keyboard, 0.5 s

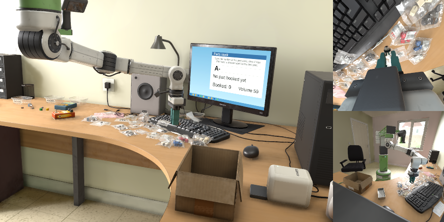R 55 373 1362, 0 100 0, 26 0 -97, 17. Camera 448, 1 23 97, 100 -4 0

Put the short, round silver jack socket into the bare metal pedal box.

> d41 r4 s75 q2 x5
